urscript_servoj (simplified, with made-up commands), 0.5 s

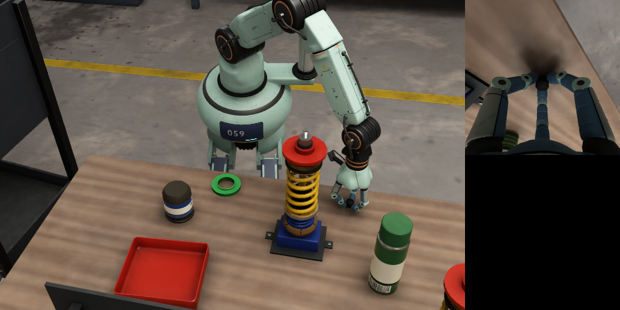R joints -40 39 100 -13 34 -50, 360 331 20, -1 -1 -100, -17 99 0, 17, tips 0 -17 145, 14 8 145, -14 8 145. Torso joints 166. Base. Camera 1410 129 1097, -75 -9 -65, -8 100 -4
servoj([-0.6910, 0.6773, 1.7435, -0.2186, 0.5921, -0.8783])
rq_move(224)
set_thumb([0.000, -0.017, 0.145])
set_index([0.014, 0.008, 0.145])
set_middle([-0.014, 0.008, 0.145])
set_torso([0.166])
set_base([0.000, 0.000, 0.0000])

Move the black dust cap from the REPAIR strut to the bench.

servoj([-0.6889, 0.6953, 1.7401, -0.2228, 0.5780, -0.8751])
rq_move(251)
set_thumb([0.001, -0.014, 0.143])
set_index([0.007, 0.004, 0.141])
set_middle([-0.010, 0.006, 0.144])
set_base([0.000, 0.000, -0.0001])
